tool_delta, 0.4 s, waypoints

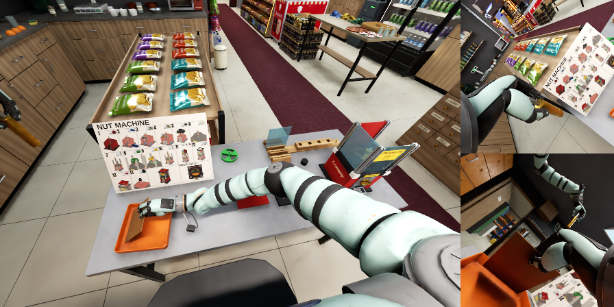R -280 562 216, -81 57 -12, -57 -82 -8, 0, tips 13 34 103, 18 43 105, 3 43 105. L -486 239 299, 0 100 0, -5 0 -100, 12, tips 12 -25 104, 18 -52 105, 3 -48 105. Base. Head -12 45. Camera 670, 1 75 66, 100 -2 0

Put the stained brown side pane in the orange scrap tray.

R500492505500500500501t505538473i497468478m502484489 L501500499500500500488t502486496i499512495m501503498 B500500500 E501500
